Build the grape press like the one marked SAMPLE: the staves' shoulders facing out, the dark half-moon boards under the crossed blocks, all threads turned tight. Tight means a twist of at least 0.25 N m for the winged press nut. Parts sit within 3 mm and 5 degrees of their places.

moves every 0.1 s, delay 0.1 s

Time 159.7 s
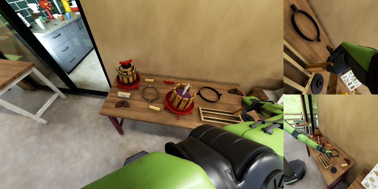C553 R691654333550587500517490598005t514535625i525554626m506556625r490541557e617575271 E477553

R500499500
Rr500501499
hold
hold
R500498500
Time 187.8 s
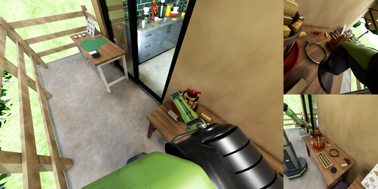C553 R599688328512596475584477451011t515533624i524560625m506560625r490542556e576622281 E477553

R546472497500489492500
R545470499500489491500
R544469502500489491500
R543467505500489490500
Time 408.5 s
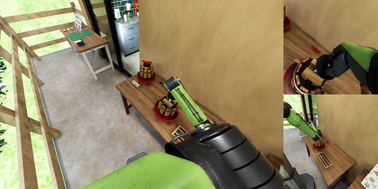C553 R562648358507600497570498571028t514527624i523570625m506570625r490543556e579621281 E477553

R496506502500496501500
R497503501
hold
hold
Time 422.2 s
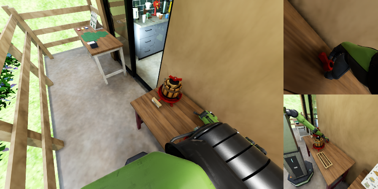C553 R648707324525594476584492553042t515518624i524574625m506575625r490540566e593615270 E477553

Rt500504500i500496500
Rt500504500i500495500m500495500
Rt500504500i500495500m500495500
Rt500504500i500495500m501500500
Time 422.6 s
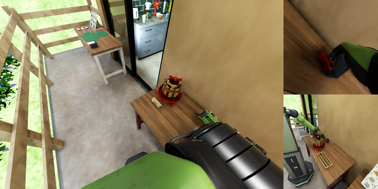C553 R648707324525594476584492553032t515522624i524569625m506570625r490540566e593615270 E477553

Rt500504500i500495500m500501500
Rt500505499i499498499m500497499
Rt501511497i499495498m499493498r500500497
Rt501509498i499496499m500494499
Rt501510498i499495499r500500497
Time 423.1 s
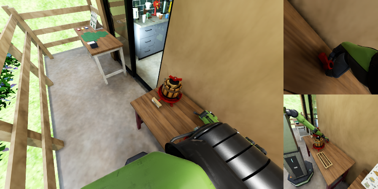C553 R648707324525594476584492553029t515524624i524568625m506569625r490540564e593615270 E477553

Rt501511498i499494499m500495499r500500497
Rt501512497i499493498m500493498
Rt501513497r500500497
Ri499492498r500501497
Rt501514497
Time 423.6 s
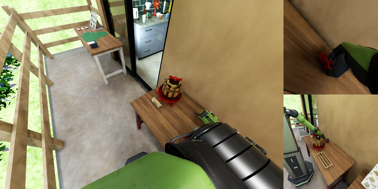C553 R648707324525594476584492553029t515524624i524567625m506569625r490541560e593615270 E477553

R500495500m500493498r500501497e500495500
R500487500r500501498e500487500
R500480500t501516496m500492497r500501498e500480500
R499479500t501518495i499491498r500501499e500479500
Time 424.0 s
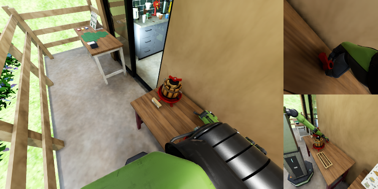C553 R648707323525594476584492553028t516524624i524567625m507569625r490542557e593614269 E477553

R499484499e500485500
Rm499492497
hold
hold
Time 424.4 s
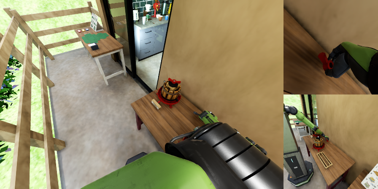C553 R648707323525594476584491553028t516524624i524567625m506569625r490543556e593615269 E477553

hold
hold
R494494507500498500500
R488489515500497499500
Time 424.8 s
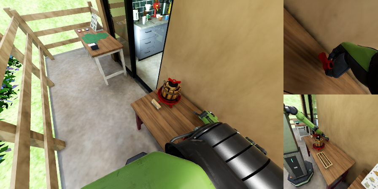C553 R648707323525594476584492553028t516525624i524567625m506569625r490543556e593615269 E477553

R482483523500495499500
R477479527500494499500
R473475529501493499500
R470472528501493499500
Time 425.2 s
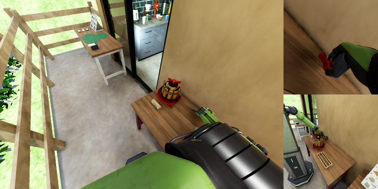C553 R640699333528593478580490560028t516525624i524567625m506569625r490543556e595613269 E477553

R467470526500493499500t500517496
R465469523500492499500
R464468520500492499500
R463467516500492499500
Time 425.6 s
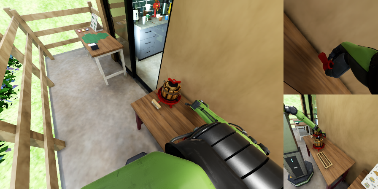C553 R627687344532593482572488568028t515524624i524566625m506569625r490543556e598610269 E477553

R462466512500492499500
R463466509500492499500
R466469506500493499500
R470473503500494499500
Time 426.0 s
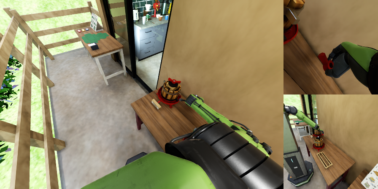C553 R612673349536592486564486575028t515524624i524566625m506568625r490543556e601608269 E477553

R476478501500495499500
R483484500
R490492499499498500500
hold
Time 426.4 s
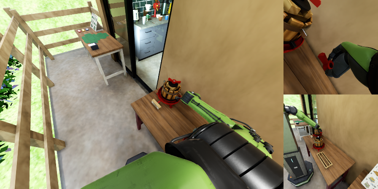C553 R604665349538592489559485579028t515524624i524566625m506568625r490543556e601606269 E477553

hold
hold
hold
hold
B496500498
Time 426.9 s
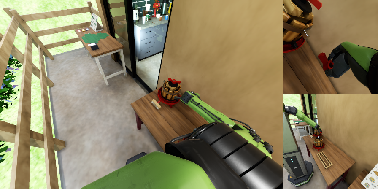C553 R603665349539592488559485580028t515524624i524566625m506568625r490543556e601607269 E477553

B486500491
B472500482
B458501472
R503497494 B446502464
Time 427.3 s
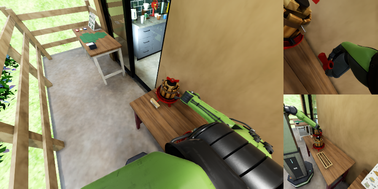C554 R604665348539591488559486580028t515524624i524566625m506568625r490543556e604606263 E477553

B439502459
R501498497501500500500 B436502459
B438502461
B444502464
